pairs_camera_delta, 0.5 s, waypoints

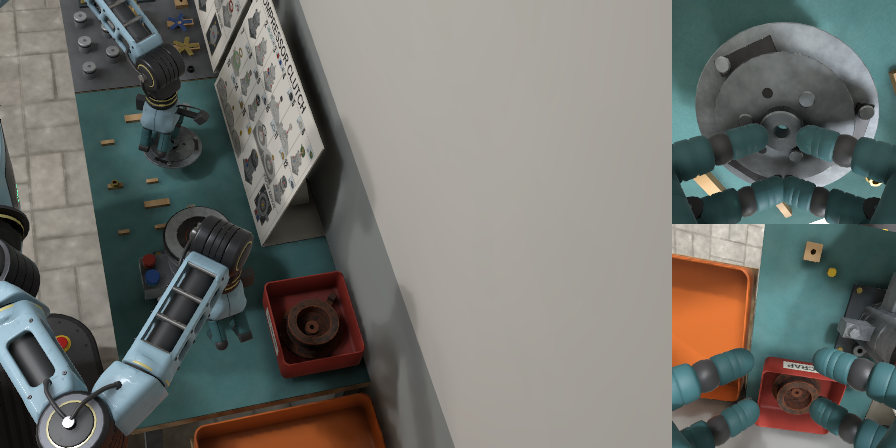R -185 151 1465, -14 55 82, -43 -78 45, 32, tips 19 -24 109, 19 24 109, -19 24 110, -19 -24 109. L -343 -160 1871, -13 55 82, -24 79 -57, 15, tips 19 14 107, 19 -17 109, -19 -5 107, -19 4 107. Base. Camera 1553, 13 -55 -82

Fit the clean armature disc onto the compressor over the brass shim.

R: position x=+0 y=+1 z=+0 rotation rx=+0.1 ry=+0.0 rz=+0.0 grip=+1 thumb thumb_x=+0 thumb_y=+0 thumb_z=+0 index index_x=+0 index_y=+0 index_z=+0 middle middle_x=+0 middle_y=+0 middle_z=+0 ring ring_x=+0 ring_y=-1 ring_z=+0 | L: position x=+56 y=+45 z=-193 rotation rx=-0.1 ry=+0.0 rz=+0.1 grip=-14 thumb thumb_x=+0 thumb_y=-13 thumb_z=-9 index index_x=+0 index_y=+22 index_z=-22 middle middle_x=+0 middle_y=+19 middle_z=-19 ring ring_x=+0 ring_y=-19 ring_z=-19 | base forward=+0 left=+0 turn_left=+0.0
